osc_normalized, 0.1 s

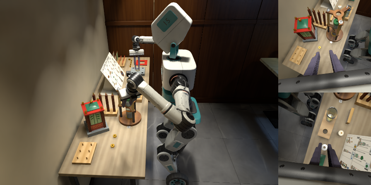R 355 -372 236, -2 20 -98, 99 15 1, 21. L 361 349 368, 25 -43 -87, -86 -50 0, 36. Base. Camera 215 1249 1060, 7 -83 -56, -100 -6 -3

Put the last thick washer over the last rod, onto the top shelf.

[-0.064, 0.084, 0.099, -0.001, 0.001, 0.016, 0.86, 0.000, 0.000, 0.000, 0.000, 0.000, 0.000, 0.44, 0.000, 0.000, 0.000]
